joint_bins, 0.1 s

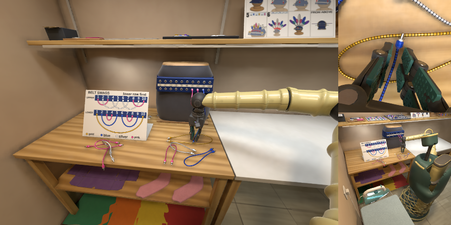R joints 126 53 57 114 -72 -79 -90, 665 -257 831, 0 -1 -100, 59 80 0, 19. Torso joints 413. Head -9 28. Camera 140 -15 1290, 87 -14 -47, -16 -99 0

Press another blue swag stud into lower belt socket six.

128 128 127 128 127 129 128 43 128 128 128
